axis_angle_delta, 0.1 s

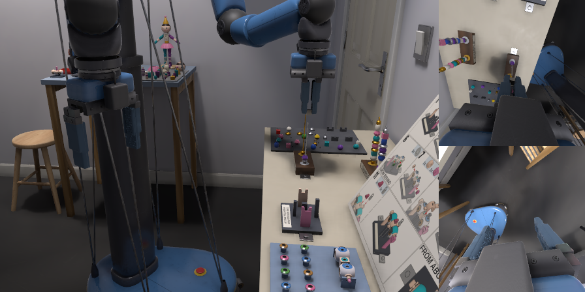R 373 -410 167, 0 0 -100, 0 -100 0, 94. L 519 47 163, 0 0 -100, -86 -51 0, 11. Base. Camera 887 -777 403, -57 74 -36, 80 61 -1

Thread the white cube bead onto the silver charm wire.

right position: 0.0 0.0 0.0
left position: 0.0 0.0 -0.7; gripper: 0.0
base: 0.0 0.0 0.0
